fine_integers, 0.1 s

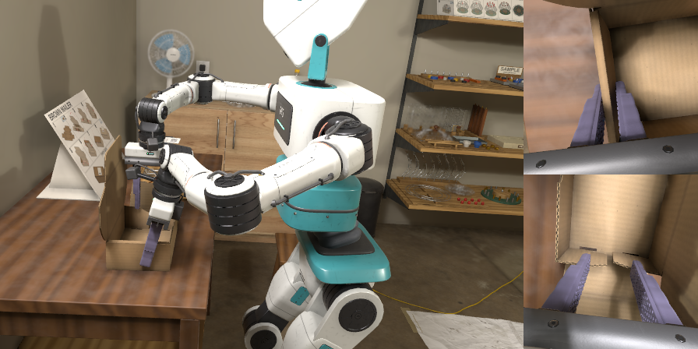R 469 -74 79, 1 0 -100, 100 -4 1, 56. L 459 130 31, 24 -3 -97, -4 -100 2, 15. Base. Camera 371 1118 604, -16 -93 -33, -99 14 9
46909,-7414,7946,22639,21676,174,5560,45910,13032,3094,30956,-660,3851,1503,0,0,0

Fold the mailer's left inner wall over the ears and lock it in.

46737,-7582,6806,22708,21659,13,5684,45939,13273,2779,31134,-698,3806,846,0,3,2
